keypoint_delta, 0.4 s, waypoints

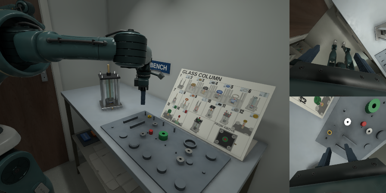R 0 290 701, 0 100 0, -1 0 -100, 43. L -614 73 873, 0 100 0, 97 0 -25, 110. Base. Camera 412, 1 36 93, 100 -3 0

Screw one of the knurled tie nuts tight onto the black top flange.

R562565444502501499502501499 L500500500
